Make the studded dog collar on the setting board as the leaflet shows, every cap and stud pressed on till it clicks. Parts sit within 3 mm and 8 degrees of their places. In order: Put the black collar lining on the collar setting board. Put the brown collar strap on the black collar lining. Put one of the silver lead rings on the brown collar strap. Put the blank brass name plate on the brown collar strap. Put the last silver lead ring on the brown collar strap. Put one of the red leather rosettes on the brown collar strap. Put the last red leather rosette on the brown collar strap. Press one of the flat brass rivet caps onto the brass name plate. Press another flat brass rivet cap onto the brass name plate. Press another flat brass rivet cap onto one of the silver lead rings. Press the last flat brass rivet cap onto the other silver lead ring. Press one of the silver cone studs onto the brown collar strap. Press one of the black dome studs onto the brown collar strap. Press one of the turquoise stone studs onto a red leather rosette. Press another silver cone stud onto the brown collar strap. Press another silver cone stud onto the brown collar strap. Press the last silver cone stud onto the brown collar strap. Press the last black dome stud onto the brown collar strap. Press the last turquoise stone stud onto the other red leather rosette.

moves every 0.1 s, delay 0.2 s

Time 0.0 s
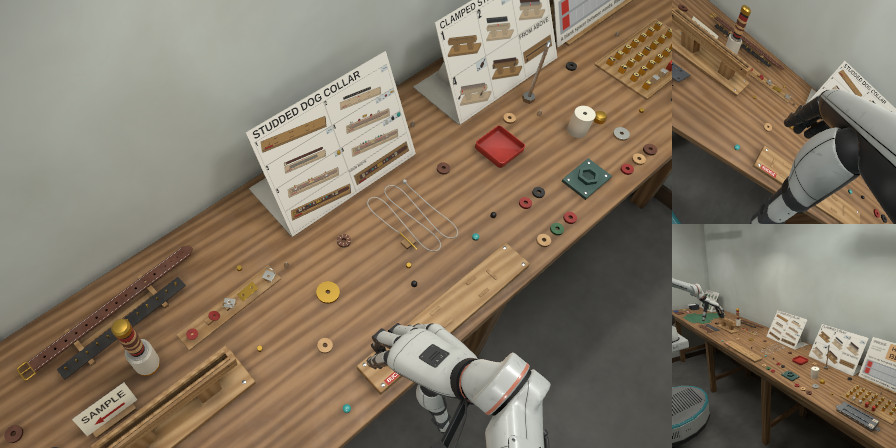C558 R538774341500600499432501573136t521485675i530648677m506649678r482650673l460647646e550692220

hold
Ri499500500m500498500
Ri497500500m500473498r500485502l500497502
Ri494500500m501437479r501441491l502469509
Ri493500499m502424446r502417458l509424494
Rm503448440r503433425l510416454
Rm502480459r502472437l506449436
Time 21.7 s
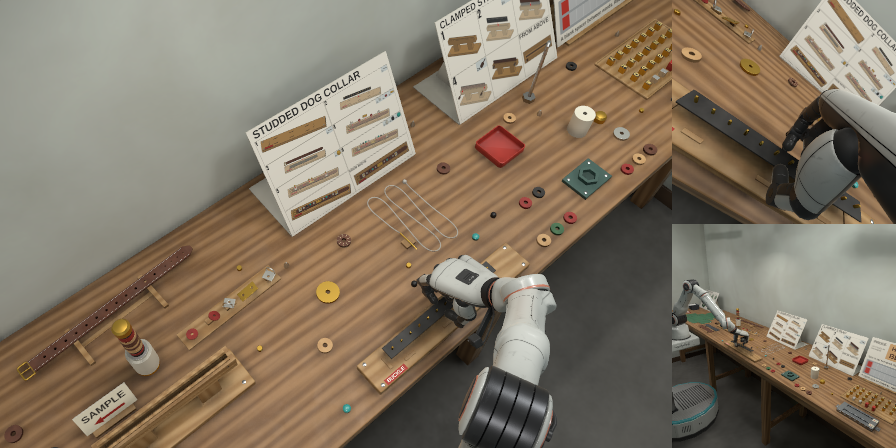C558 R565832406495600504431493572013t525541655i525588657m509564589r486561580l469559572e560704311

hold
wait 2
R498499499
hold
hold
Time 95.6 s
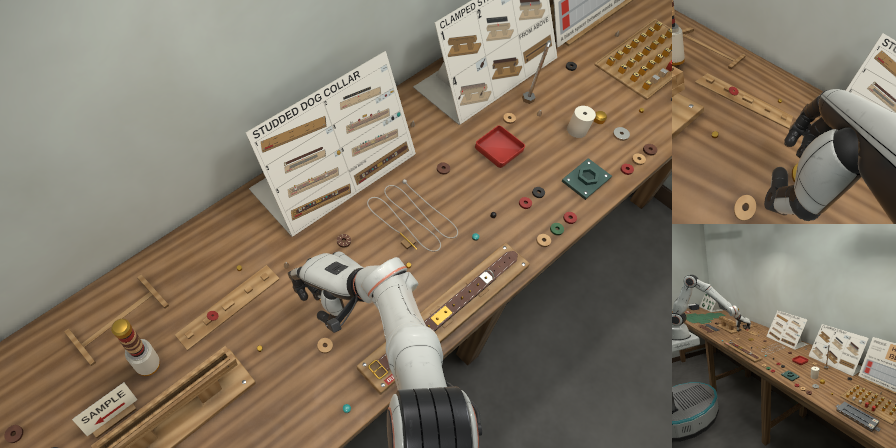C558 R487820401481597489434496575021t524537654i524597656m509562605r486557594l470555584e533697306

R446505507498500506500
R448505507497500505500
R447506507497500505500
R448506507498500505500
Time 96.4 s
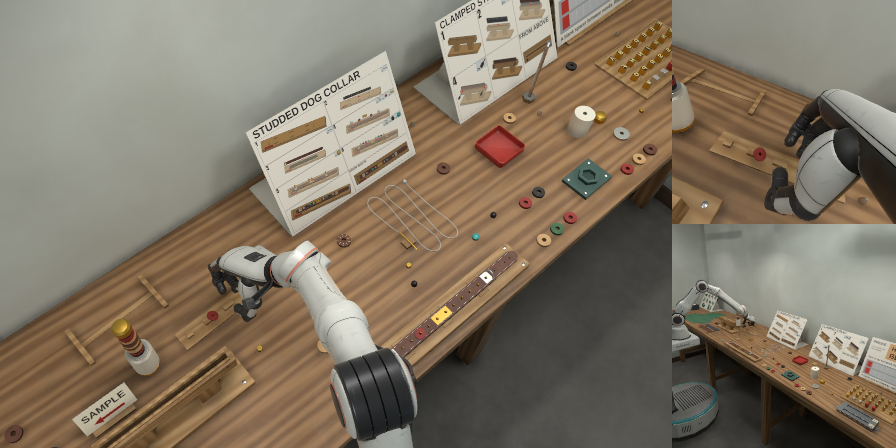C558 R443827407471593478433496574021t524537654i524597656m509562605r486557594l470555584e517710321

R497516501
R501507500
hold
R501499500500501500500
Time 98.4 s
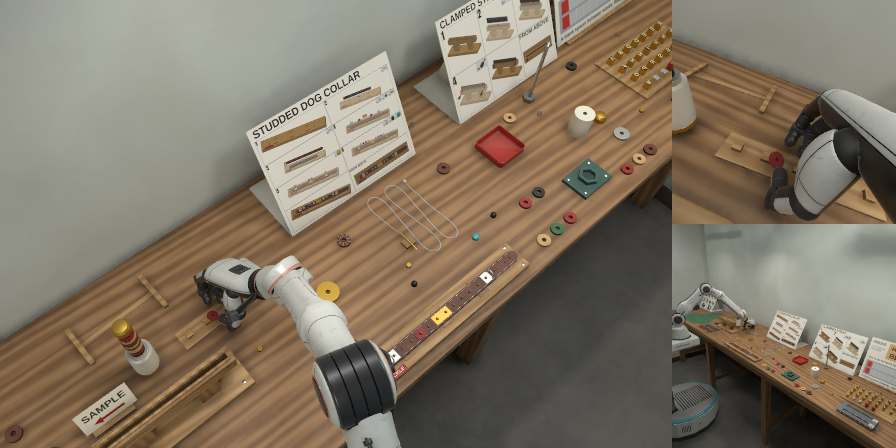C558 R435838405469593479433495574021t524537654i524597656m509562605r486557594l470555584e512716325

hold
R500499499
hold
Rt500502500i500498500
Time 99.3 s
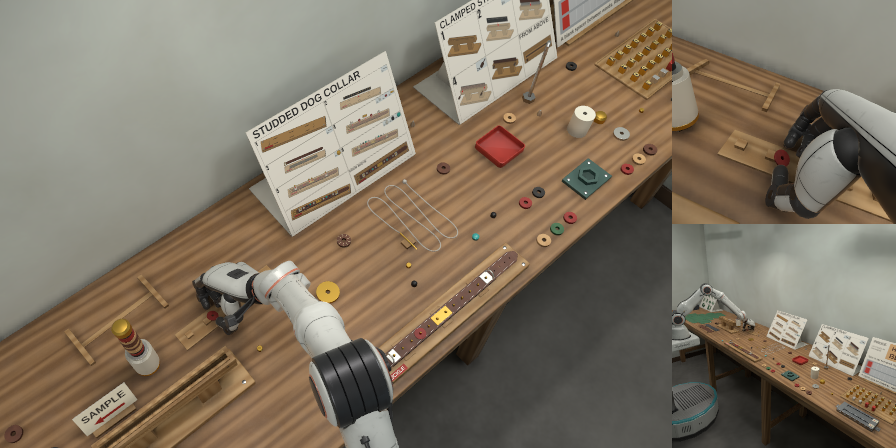C558 R435840405469593479433495574014t524541654i524592656m509562605r486557594l470555584e511716326

Rt500502500i500495500
Rt500503500i500495500
Rt500504500i500495500
Rt500500501i500499500
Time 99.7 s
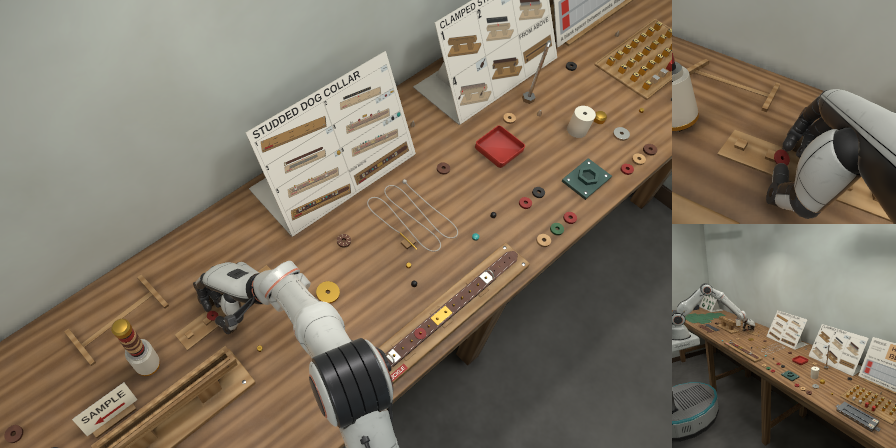C558 R435840405469593479433495574009t524543654i525586657m509562605r486557594l470555584e511716326

Rt500501499i500498498r500500499
Rt501503498i501496497m500500496r500501496l500501497
Rt501505498i501495498r500500496l501500496
Ri501495498m500500495r500500496l501501496
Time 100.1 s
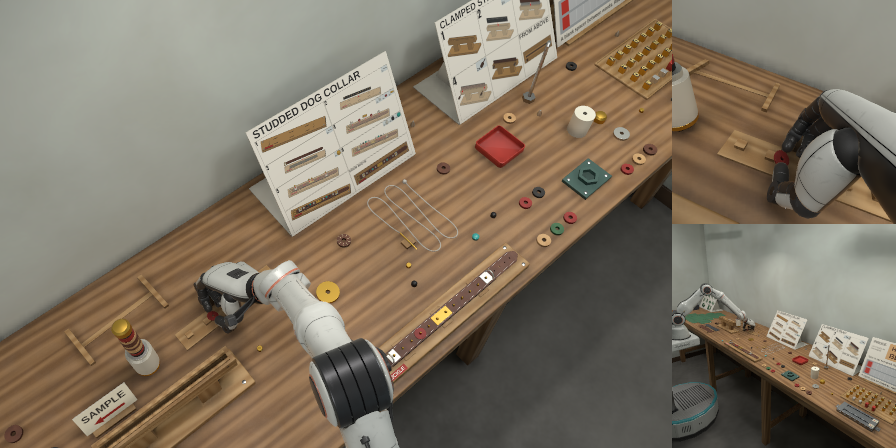C558 R435840405469593479433494574008t524544654i525585656m509562605r486557593l470555584e511716326

Rt500506498i501494498m500500495r500500496l501501496
Rr500500496
Rm500500496r500501496l500501497
R500498499i501493497m500500496r500501496l500501497
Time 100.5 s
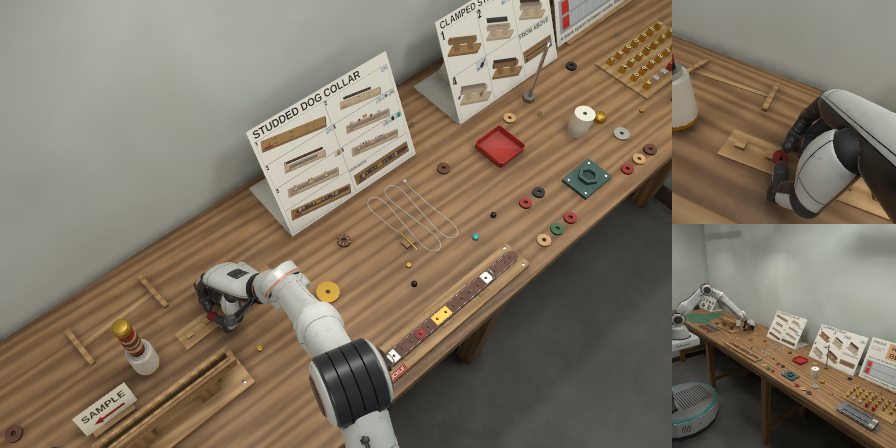C558 R435840405469593479433495574007t525545654i525584657m509562598r486557587l470557578e511716326

R500490499
R501481499m500500496r499501496l500501497
R503475500
R505474500m500501497r500502497l500501498
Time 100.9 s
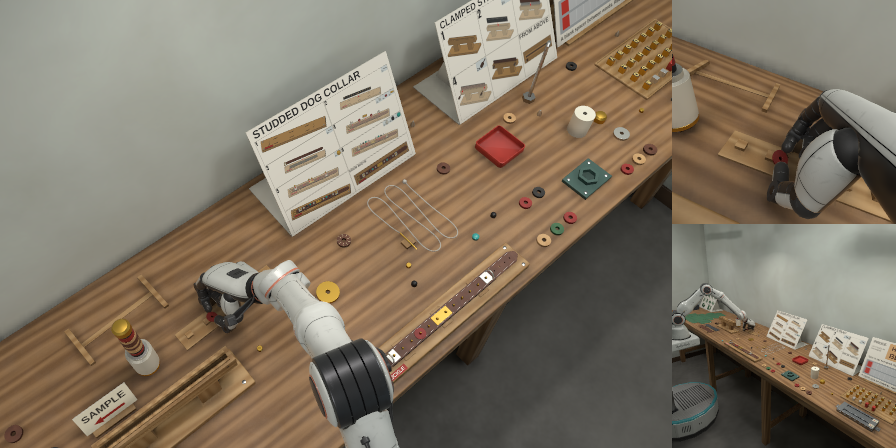C558 R434838404469593479433494574007t524545654i525584657m509562593r486558583l470558575e512714324

R510476500
R517478501500500499500
R529483502501500498500m500501499r499502499
R540488502503500497500
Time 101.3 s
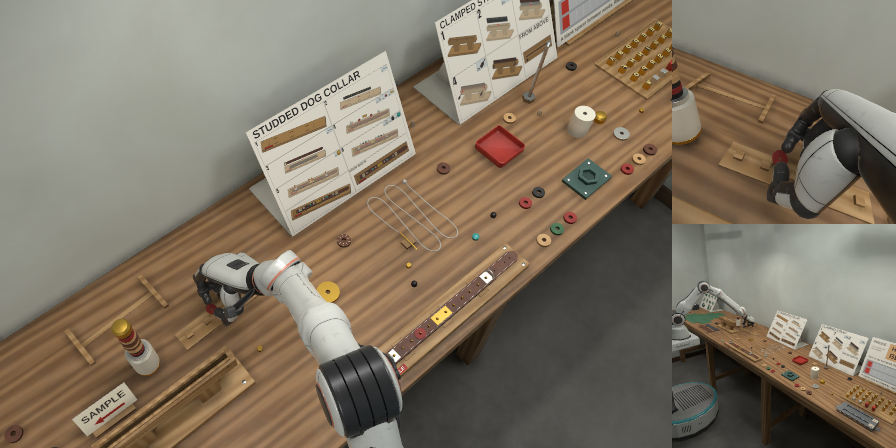C558 R438828405469593480433494574008t524545655i525584657m509563590r486560580l469559573e516709319

R548491502503500497500
R552492503502500497500
R554493503502500497500
R554494503502500497500
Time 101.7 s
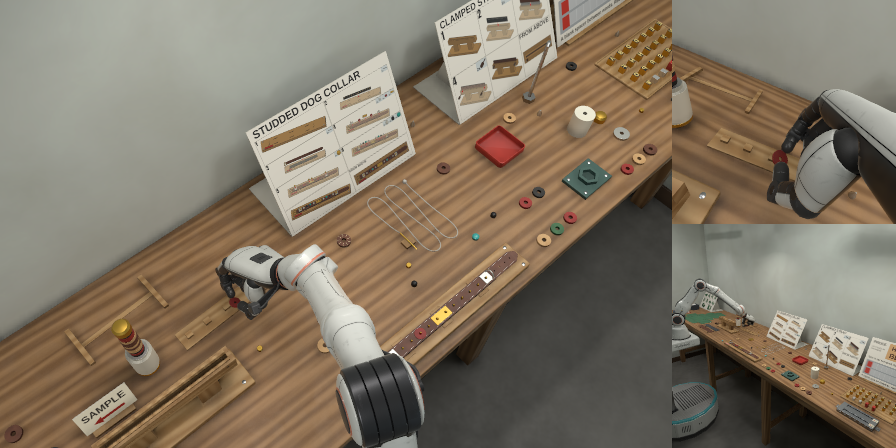C558 R456822406473595484434493575008t524545655i525584657m509564589r486561579l469559572e524704315

R554493503502500496500
R555493503502500496500
R555494503502500496500
R556496503502500496500
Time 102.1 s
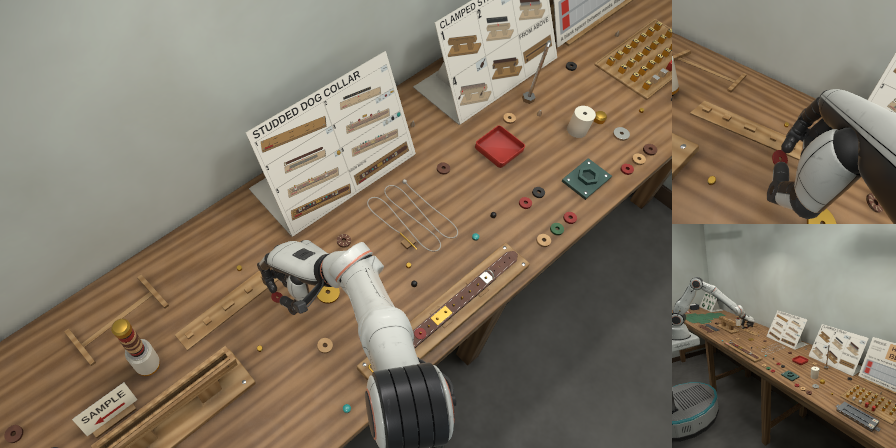C558 R482819409477597489434493575008t524545655i525584657m509564589r486561579l469559572e532701311

R556498503502500496500
R554498504502500496500
R554499504502500496500
R555501504502500496500
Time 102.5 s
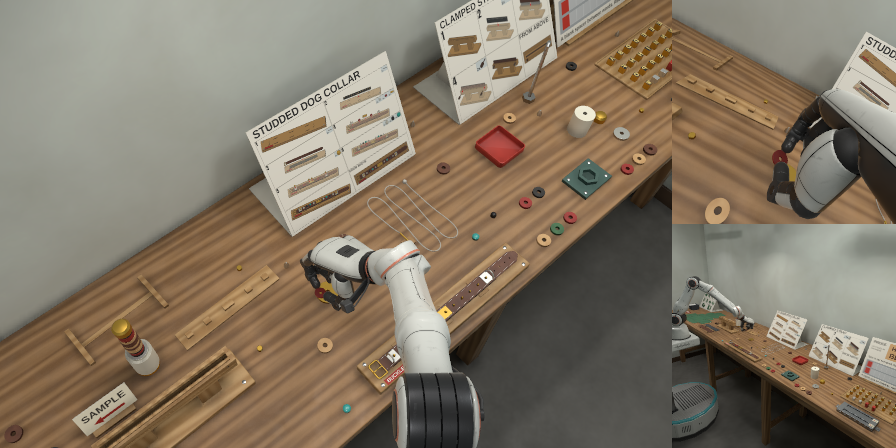C558 R503818410481598492434493575008t524545655i525584657m509564589r486561579l469559572e540699309

R555503503502501497500
R555504503503501496500
R555505503503500496500
R554506503502500496500
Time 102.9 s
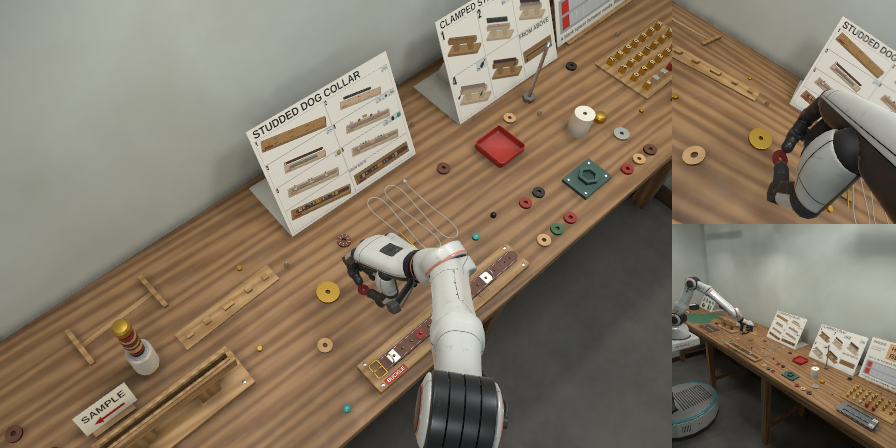C558 R527819412484599496434493575008t524545655i525584657m509564589r486561579l469559572e547700310

R554506503502500496500
R554506503503501496500
R554506503503501496500
R552506503502501496500
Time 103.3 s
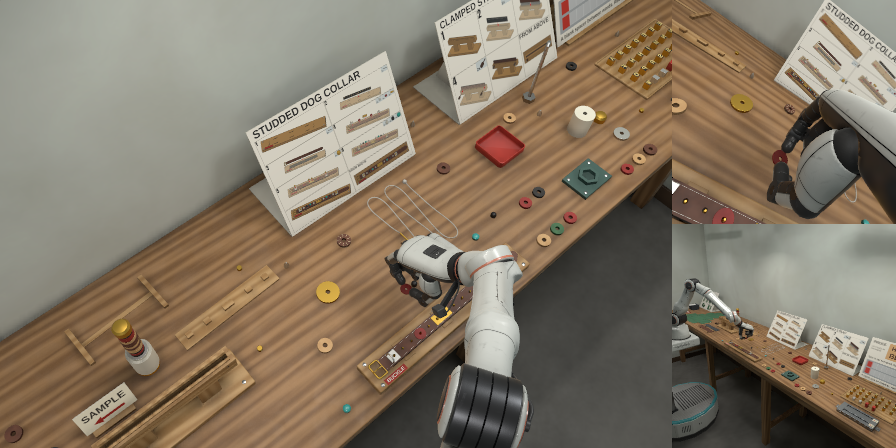C558 R551822414489599500434493575008t524545655i525584657m509564589r486561579l469559572e556703313

R550506503502500496500
R544508502503500497500
R529512501
R514515500
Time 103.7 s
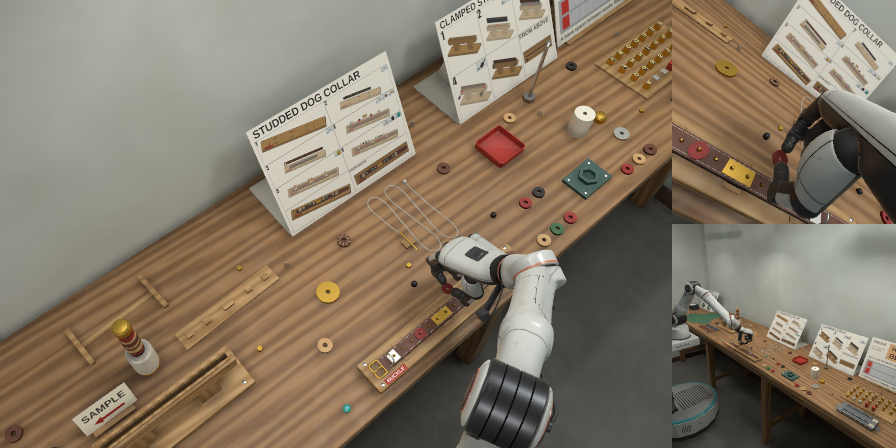C558 R574825416494600504434493575008t524545655i525584657m509564589r486561579l469559572e564708315

R504511500
hold
hold
R499498499500501499500
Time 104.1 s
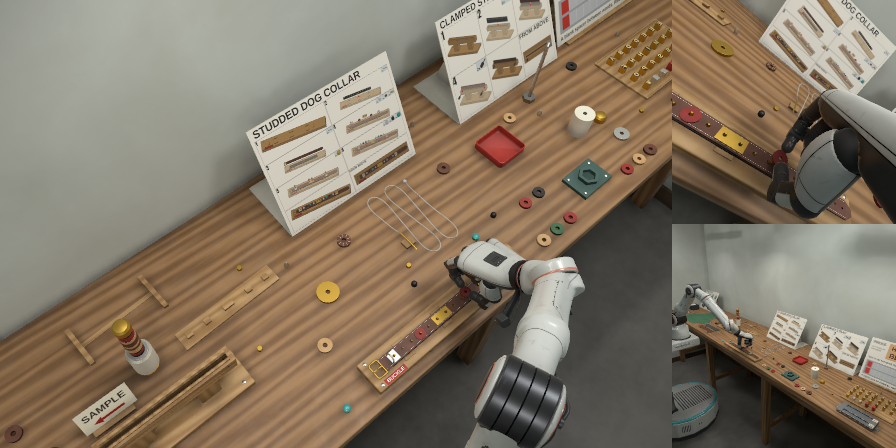C558 R580830417494600505434492575008t524545655i525584657m509564589r486561579l469559572e567711317

R499499499
hold
hold
hold
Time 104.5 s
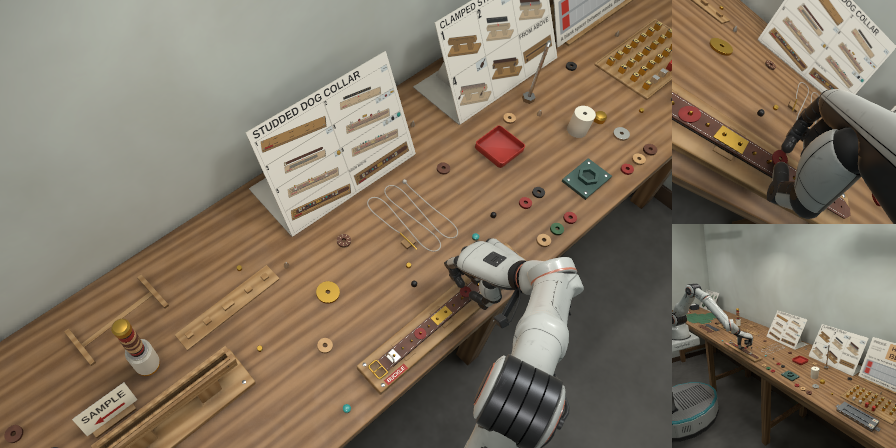C558 R580830417495600505435493576008t524545655i525584657m509564589r486561579l469559572e567710317

R498499499
hold
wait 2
R497504495500499498500
R496508492499499497500
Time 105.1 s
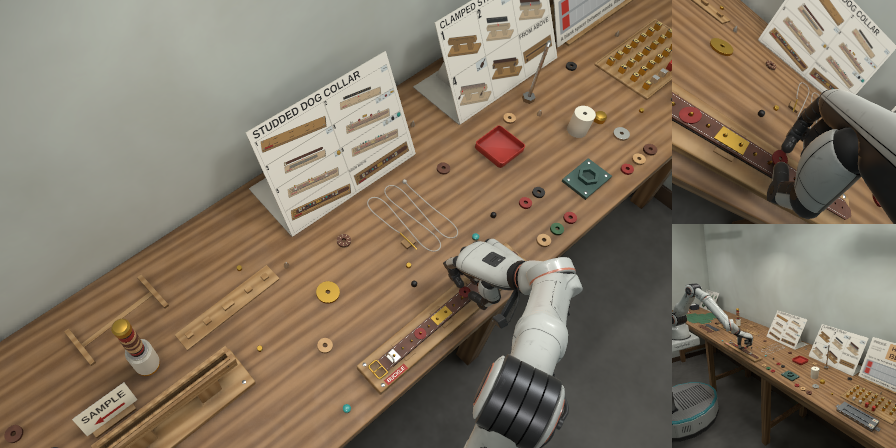C558 R580830417495600505435493576008t524545655i525584657m509564589r486561579l469559572e566710317

R496507494
R498504499
R500503502
R500502502
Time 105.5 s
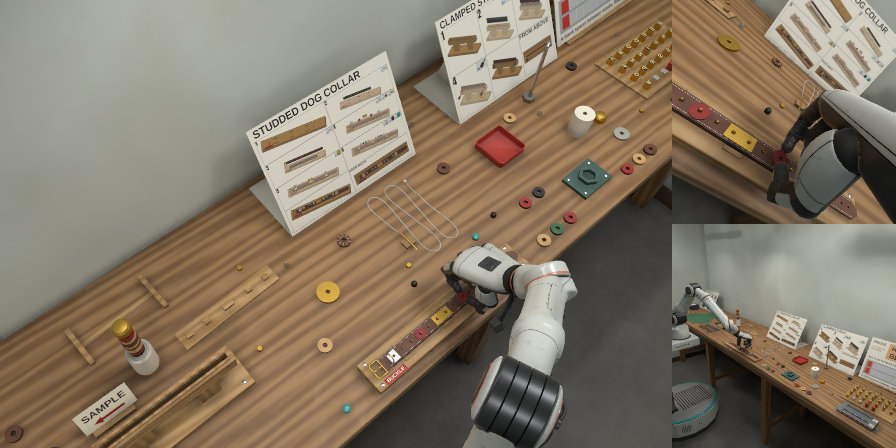C558 R578833415498600504434495575008t524545655i525584657m509564589r486561579l469559572e566710317

R499503500
R499505498
hold
hold
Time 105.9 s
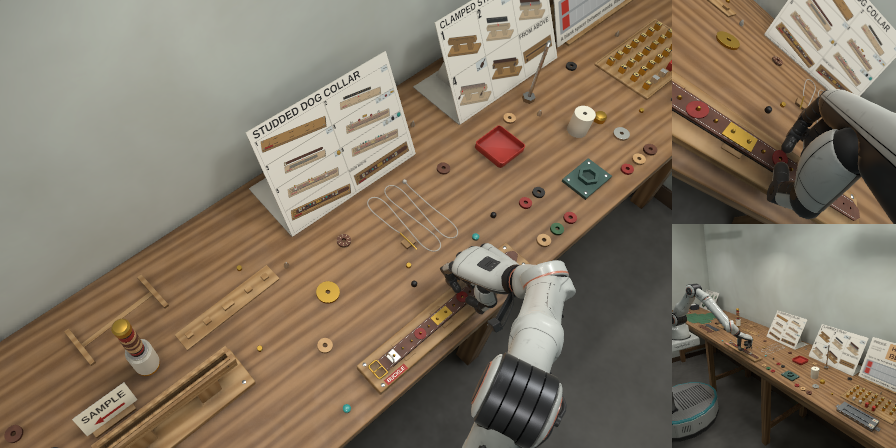C558 R579834416498600504434495575008t524544655i525584657m509564589r486561579l469559572e566711318

hold
Rt500505499i501495498
Rt500502499i500498499
Rt500499500i500501500
Rt500498500
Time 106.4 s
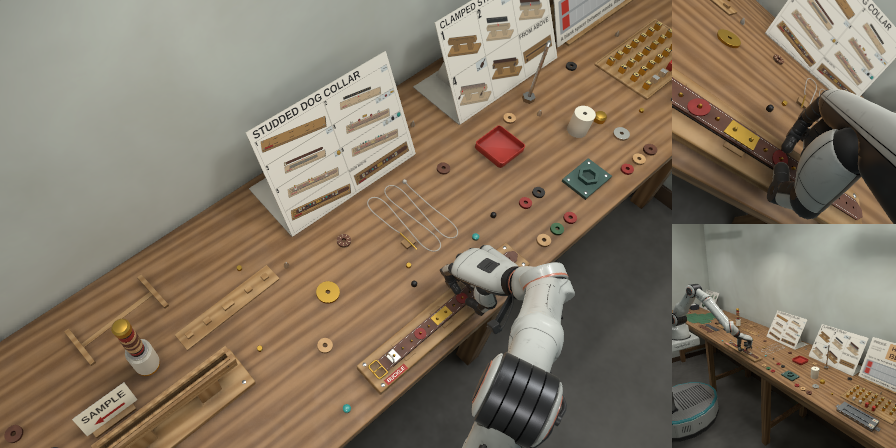C558 R579835415498600504434495575008t524544655i525584657m509564589r486561579l469559572e566711318

Rt501497500i500502500
R500499500t500495500i499508500m500499505r500499502l500499502
Rt499492501i498511500m500498510r500497509l500499505
Rt500495500i499509500m500497511r500498506l500498504
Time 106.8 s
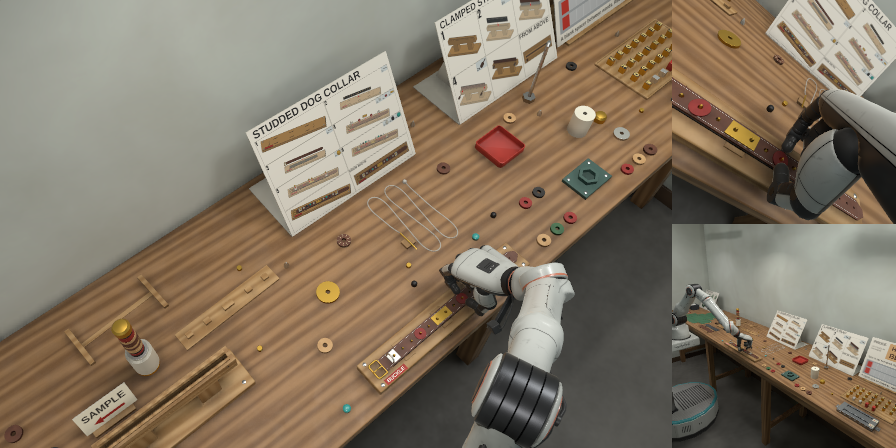C558 R578835415498600504434495575011t524542655i525586657m509564589r486561579l469559572e566711318

Rt500498500m499500508r500496506l501498507
Rm499500506r500498505l501499504
Rr500498504l500501504
Rr500500503l501500502
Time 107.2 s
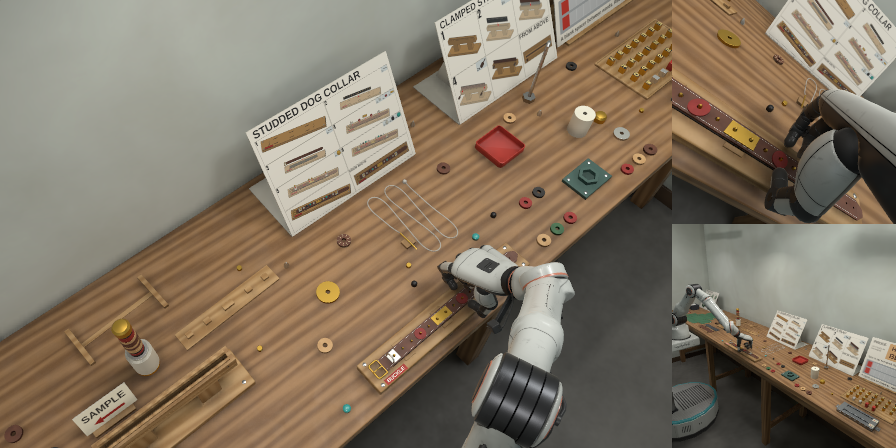C558 R578835415498600504434495575021t524536655i524596657m509562602r486556588l469556580e566711318

R499498499m500500501r500501502l501500502
R499490499r500501502
R498482500r500501502l500499501
R494478502l500499501
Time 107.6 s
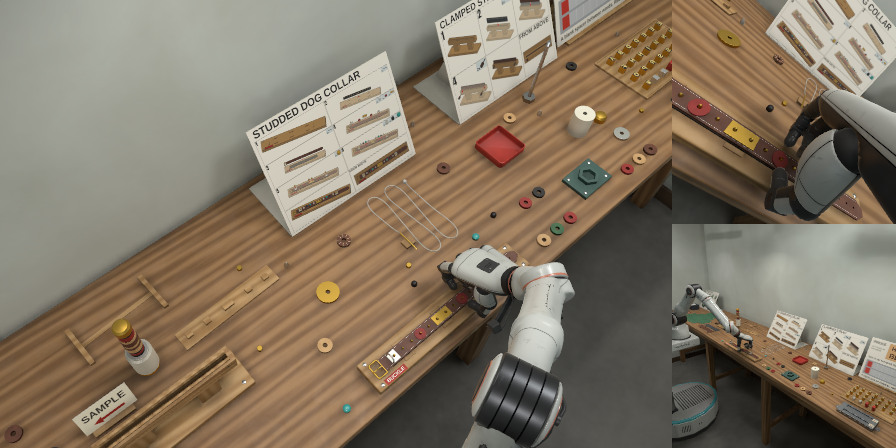C558 R578835415498600504434495575021t524536655i524596657m509561605r486556592l470557583e566710318

R488478504500501500500
R478483508500506500500l501499501
R468489512500511500500
R458492517500513500500
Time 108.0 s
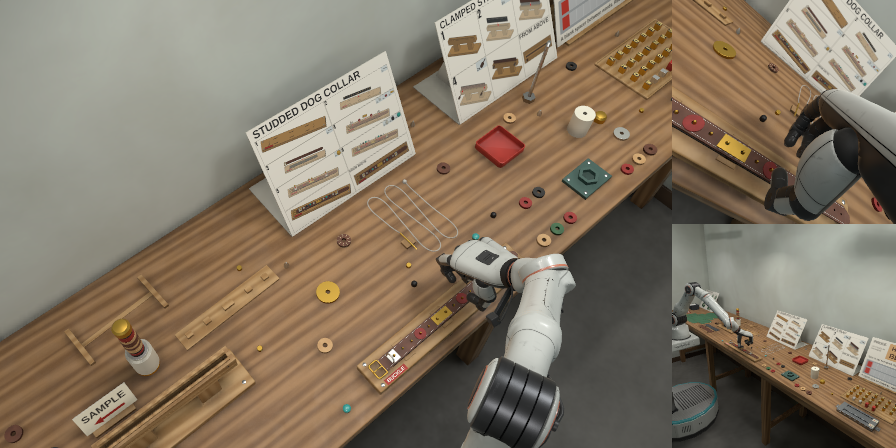C558 R575826417498600505436495576021t524536655i524596657m509561605r486557594l469556584e561706314

R452493519501514500500
R449493520501514500500
R449492520501514500500
R450493519502514500500
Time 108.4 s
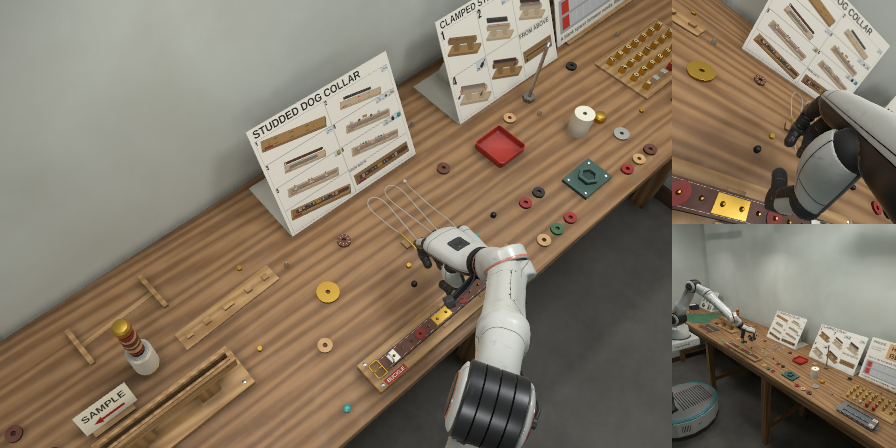C558 R557823425499600504452496588021t524536655i524596657m509561605r486557594l470555585e551703313

R450493519502514500500
R457494514501511500500
R466496510501508500500
R470496508502508500500
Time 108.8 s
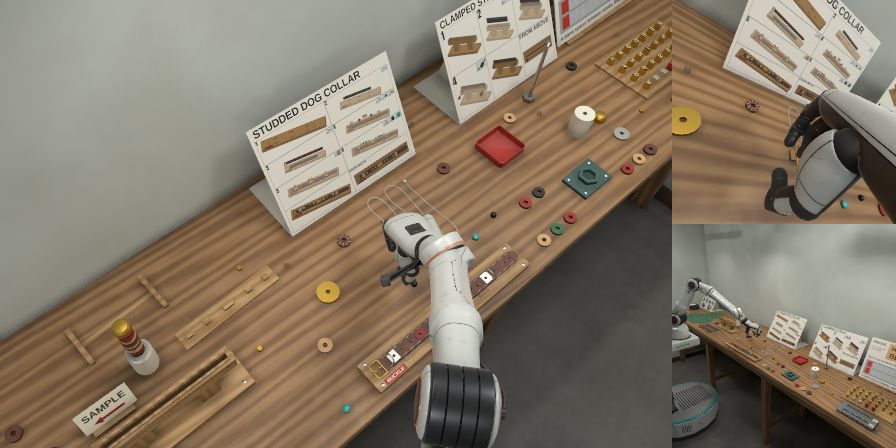C558 R534821433500600504473496596021t524537655i524596657m509561605r486557594l470555585e541702313

R471497506502508500500
R473497504501507501500
R475498504501506501500
R476499503501506500500
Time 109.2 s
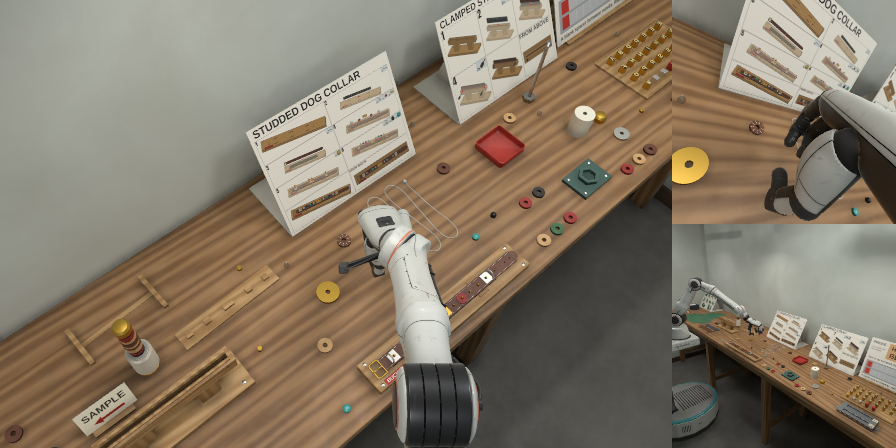C558 R523820436500600505483495598021t524537655i524596657m509561605r486557594l470555585e536702314

R475499502500506500500
R475499502500506500500
R474499501500507500500
R473500500501507500500
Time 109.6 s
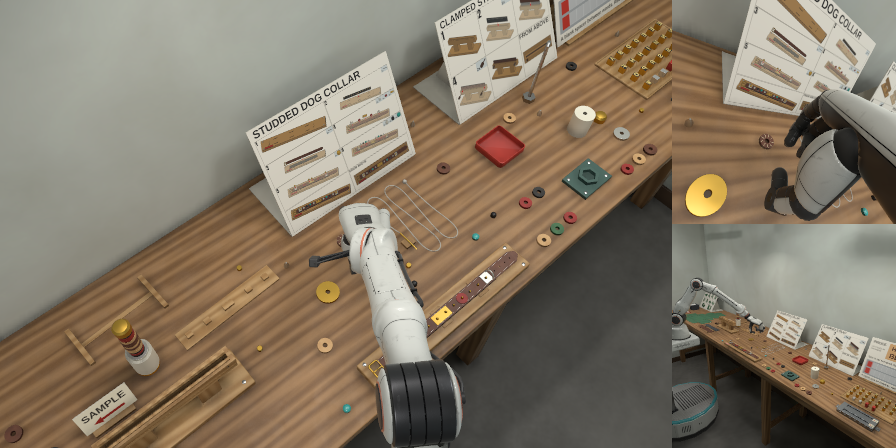C558 R512820438500600506493494600021t524537655i524596657m509561605r486557594l470555585e530703315

R472500500501507500500
R465501499500509500500
R454502498500512501500
R447504495501514500500
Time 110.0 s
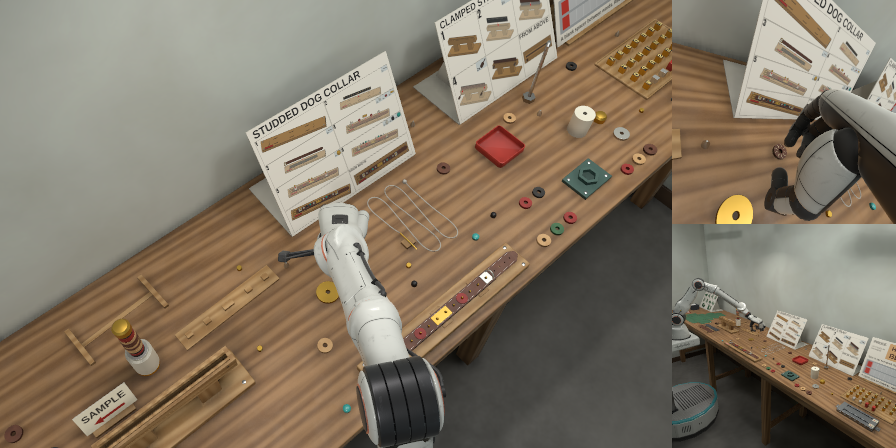C558 R500820439501600506504494600021t524537655i524596657m509561605r486557594l470555585e524705316

R445505493501515500500
R446505492501514500500
R446505492500514500500
R447506493500514500500
